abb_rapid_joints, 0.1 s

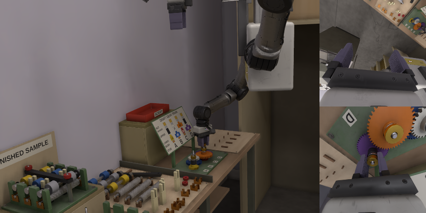R joints 12 45 -55 114 35 -83 -79, 313 -226 74, 0 0 -100, 71 70 0, 26. L joints 12 125 12 104 130 -103 19, 327 461 729, 0 0 -100, 0 -100 0, 94. Torso joints 499. Base. Camera 173 1678 756, 18 -95 -23, -98 -17 -7
T_ROB_R: MoveAbsJ [12.1,44.7,-55.1,113.7,34.9,-82.7,-79.4], vmax, fine, tool0;
T_ROB_R: g_MoveTo 25.6;
T_ROB_L: MoveAbsJ [12.3,124.9,11.6,103.9,130.4,-103.0,18.5], vmax, fine, tool0;
T_ROB_L: g_MoveTo 94.0;
Set_torso [498.5];
Set_base [0.0,0.0,0.0];

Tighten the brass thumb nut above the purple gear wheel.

T_ROB_R: g_MoveTo 0.2;
